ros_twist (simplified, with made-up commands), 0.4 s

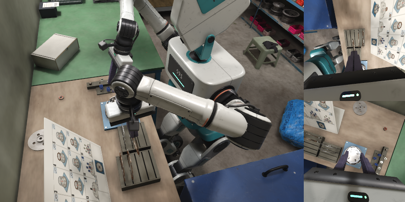R 411 -93 200, 29 2 -96, 3 -100 -1, 47. L 428 195 250, -8 -9 -99, 99 -9 -7, 1. Base. Camera 565 572 855, -31 -59 -74, -91 41 5

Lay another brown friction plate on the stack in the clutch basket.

right_twist: {linear: {x: 0.043, y: 0.060, z: 0.042}, angular: {x: -0.01, y: -0.58, z: 0.37}}
right_gripper: {position: 0.047}
left_twist: {linear: {x: 0.121, y: -0.126, z: -0.002}, angular: {x: -0.40, y: 0.40, z: 0.41}}
left_gripper: {position: 0.000}
cmd_vel: {linear: {x: 0.000, y: 0.000}, angular: {z: 0.000}}
